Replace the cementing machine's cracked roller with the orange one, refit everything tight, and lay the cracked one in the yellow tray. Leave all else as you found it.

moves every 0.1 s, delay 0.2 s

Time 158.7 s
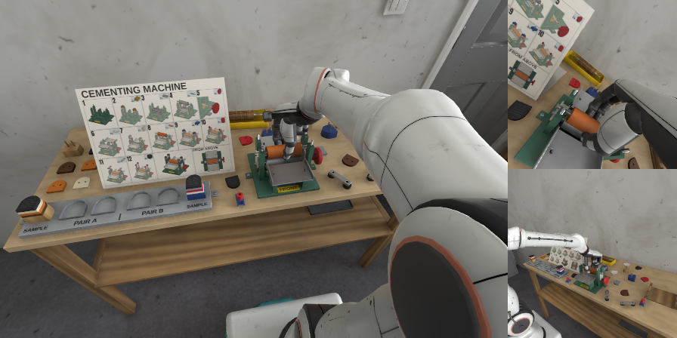C546 R527626389498600500482500598034t521537676i534592678m509593678r486561579l469560572e537536257 E490546

R500497499t500498500i500502500m500502500
R500483500t500496500i500505500m500505500r500500501l500500501
R500467499500499500500t500495500i500506500m500506500r500499502l500500504
R497455496500495500500t500498500r500497509l501497507
R492453492499489500500r500498506l501498504
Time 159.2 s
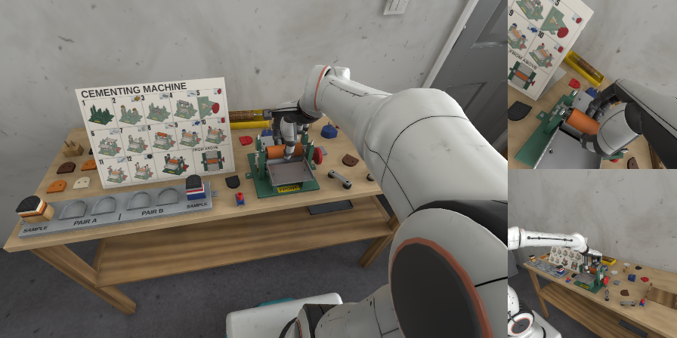C546 R527623389498600500482500598042t521533677i534596678m509597678r486561580l469560573e537536256 E490546

R485468486499479500500r500496506l501497506
R479489480500471500500r500498505l501498504
R476501477500467500500l501498504
R474504474499464500500l501500503
R472506473499461501500r500501502
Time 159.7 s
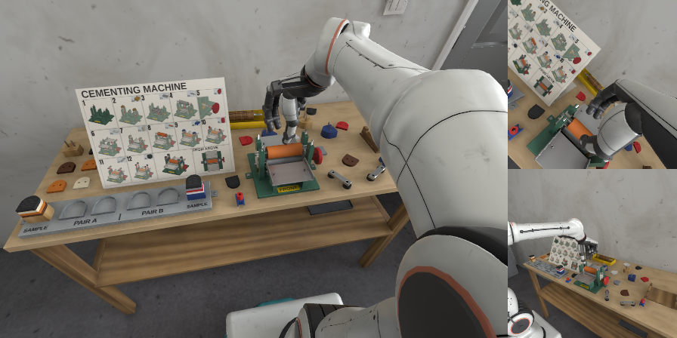C546 R519606382499600500449499586049t521531677i534601678m509602678r486556590l470555582e537537253 E490546

R469509471499458501500r500501502
R466510468499454501500
R465515467498452501500
R467523469498455501500
R474534476498465501500
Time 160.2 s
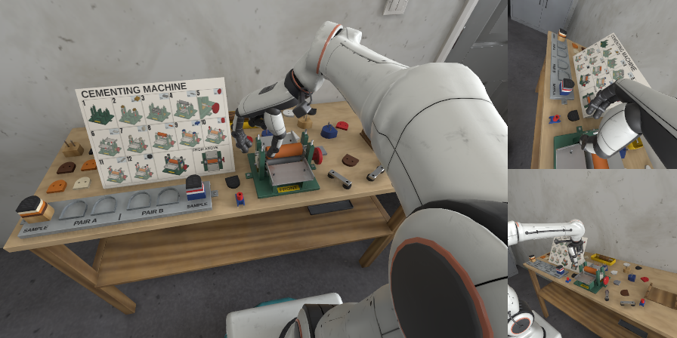C546 R503610366500600502403500525049t521531677i534601678m509602678r486557593l470555585e538536260 E490546

R486545487498481501500
R495547495498493501500
R499541498
R501526499
R501511499
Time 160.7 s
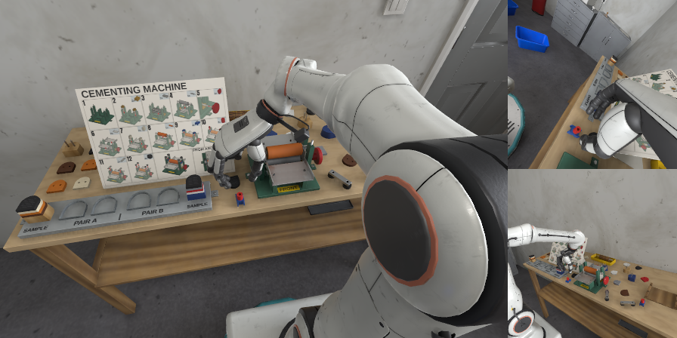C546 R493628358500600500402500482048t521531677i534601678m509602678r486557593l470555585e537536269 E490546

hold
hold
hold
R500507500500499500500t500505500i500495500m500495500
R500515499500498500500t501508499i499495499m500496499r500500499l500500499
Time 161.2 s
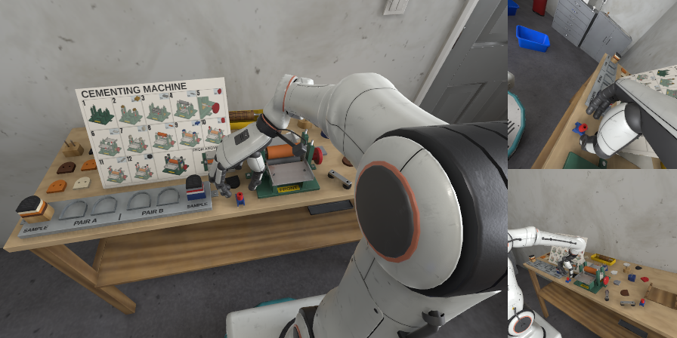C546 R493635357499600500402499482048t521531677i534601678m509602678r486557593l470555585e537536272 E490546

R501519499t500502500i500497500m500498500r500500501l500500501
R501517499500499500500t500503499i500498499m500498499l501500500
R501515499t501512498i500493499m499493498r499501498l500500497
R500513500t500502500i500499500m500498500r499500500l500500499
R500508500t501508498i499496499m500496499r500500497l500500498
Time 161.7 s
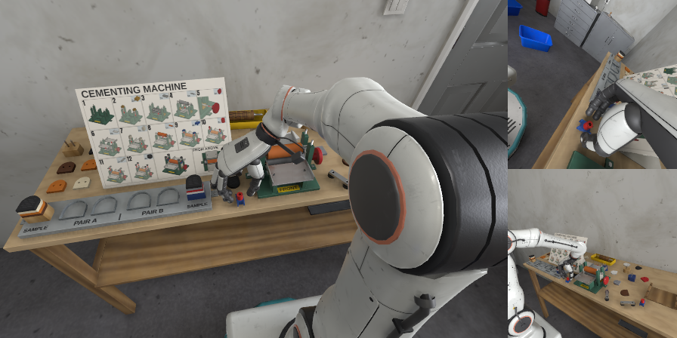C546 R493642357499600499402499480039t521536676i534596678m509598678r486557594l470555585e536536275 E490546

Rt499493502i500504501m500503502r500500502l500500502
R501499499m500503501
Rm500503501r500500502
Rt500502500i500498500m500497500
Rt500507500i500495500m500495500l501500500
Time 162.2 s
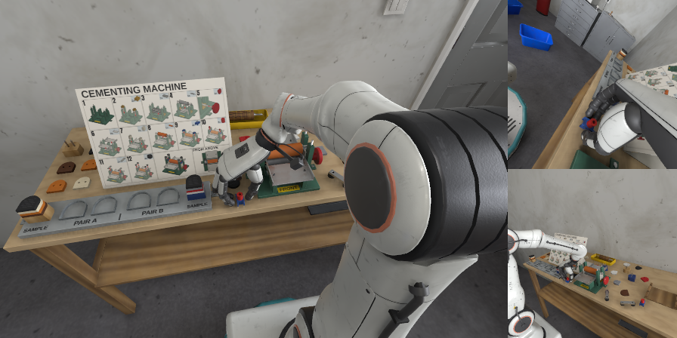C546 R493646357499600499402499480035t521539676i533595678m509595678r486557594l469555584e536537277 E490546

Ri500495500m500495500
Rt500505500i500495500m500495500
Rt500505500i500495500m500495500
Rt500505500i500495500m500495500
Rt500505500i500495500m500495500
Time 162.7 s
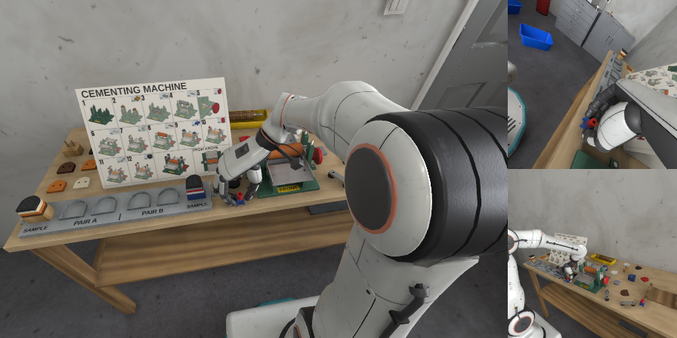C546 R493646357499600500402499480024t521544677i533590678m509590678r486557594l470556585e536537277 E490546

Rt500503499i500498499m500498499
Rt501508497i499497498m500497498r500500497l500500498
Rt501513496i499495498m500495497r500500496l501500496
R500497499t501513496r500500496
R501484499r500500496l501501496
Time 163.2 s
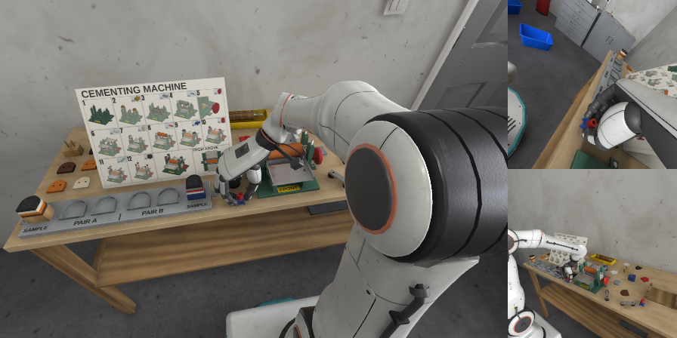C546 R493646357499600500402499480019t521547677i534587678m509587678r486557593l470556584e536537277 E490546

R501469500m499494498r500500496l501501496
R501457500i499494498r500500496
R502450502r500501496l500501497
R506450510r500501496l500501497
R510452519
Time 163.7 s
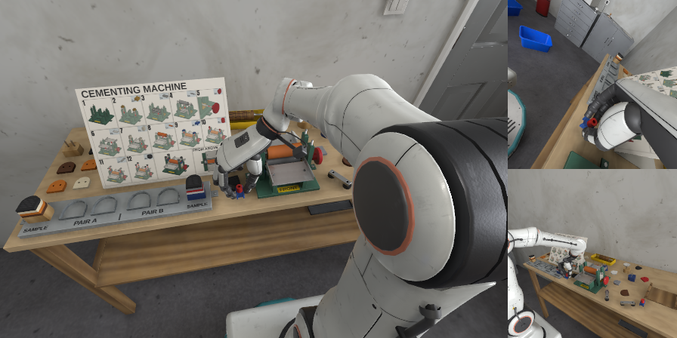C546 R494635357499600500402499480017t522548676i534587678m509587678r486557586l470557578e537536272 E490546

R515460528499501500500r499501497l500501497
R519465535
R521469538r499502498l500501498
R521472538
R520487535500501499500
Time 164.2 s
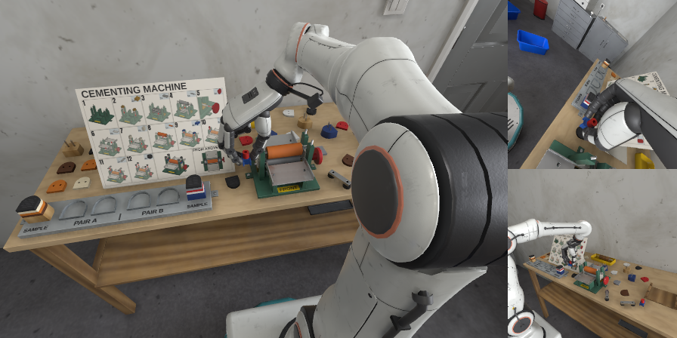C546 R499611369498600500402498481017t522548676i533587678m509587678r486558581l469558573e537537277 E490546

R517505530r500502499
R510519518500501499500
R504524506
R500516500
hold
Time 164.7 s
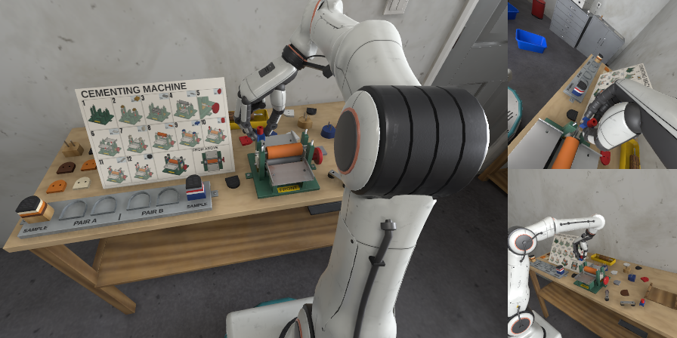C546 R508608385499600499402499482017t522548676i533587678m509587678r486561580l469559572e538540293 E490546

hold
hold
R501504498501500501500
R502507497
R502508498500500501500
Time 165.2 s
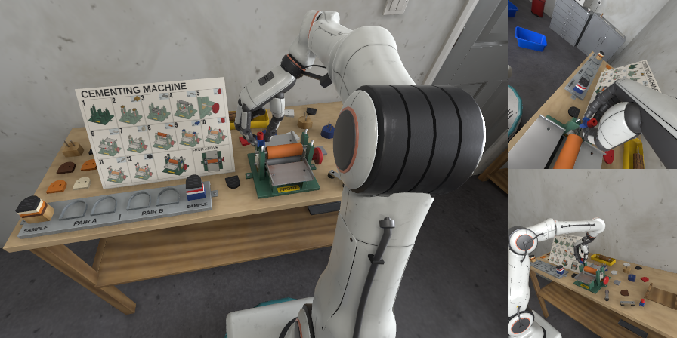C546 R508612385499600500402499482017t522548676i533587678m509587678r486561580l469559572e538540293 E490546

R501507499
R501509500
R502509499
R502506499
hold
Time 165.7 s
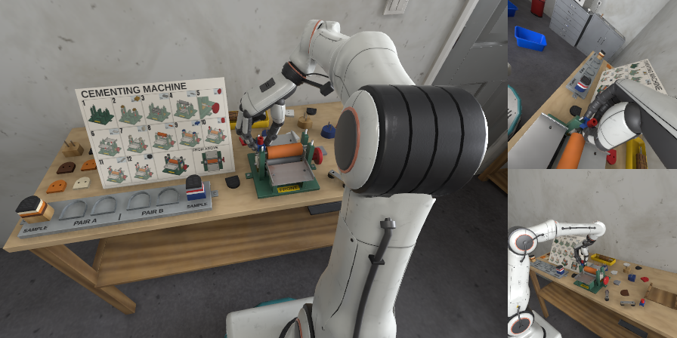C546 R509616385498600500402498482017t521548676i533587678m509587678r486561580l469559572e538540293 E490546

hold
R503500500t500506498i500497499m500497498
R505500501t500499500i500499500m500499500
R507500501i500501500m500501500
R507500501t500497500i500501500
R504501501501500494500t500497500i499500499m500500499
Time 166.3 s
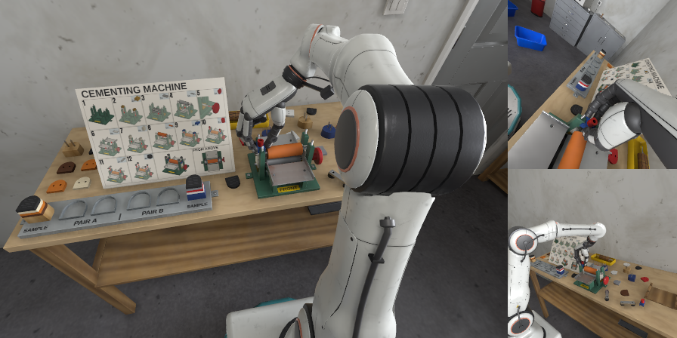C546 R509618385498600500402498482019t521549676i534589678m509589678r486561580l469559572e539541294 E490546

R501502500502500489500t500496500i499499499m500499499
R499502499503500487500t500492501i499502499m500501499r500499502l500500503
R499502499503500487500t500492501i500502499m500501498r500497509l500498505
R499503499503500487500t500496500r500499507l501497509
R498503499502500488500t500499500r500499503
